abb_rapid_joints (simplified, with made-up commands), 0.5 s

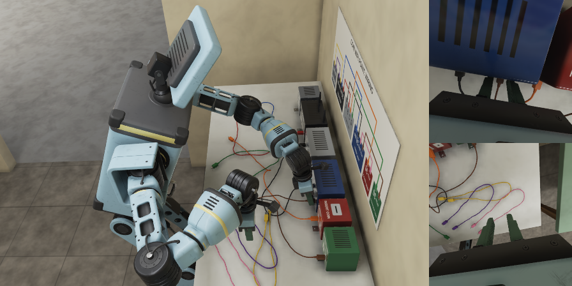R joints 115 79 -81 131 95 -97 53, 366 -354 1020, 6 -1 -100, -1 -100 1, 28. L joints 95 -3 -86 57 61 -74 62, 599 -57 826, 26 -6 -96, -2 -100 6, 28. Torso joints 437. Base. Camera 391 -1118 2042, -10 75 -65, 99 5 -9
T_ROB_R: MoveAbsJ [115.4,79.2,-80.8,131.0,94.8,-96.9,52.6], v10, fine, tool0;
T_ROB_R: g_MoveTo 27.9;
T_ROB_L: MoveAbsJ [94.9,-3.0,-86.3,56.7,60.6,-73.5,61.7], v10, fine, tool0;
T_ROB_L: g_MoveTo 27.8;
Set_torso [436.9];
Set_base [0.0,0.0,0.0];

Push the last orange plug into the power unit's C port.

T_ROB_R: MoveAbsJ [115.4,79.2,-80.8,131.1,94.8,-96.9,52.7], v10, fine, tool0;
T_ROB_L: MoveAbsJ [96.3,0.6,-85.5,65.3,61.2,-77.3,63.4], v80, fine, tool0;
T_ROB_L: g_MoveTo 20.0;
Set_base [0.1,0.0,0.0];
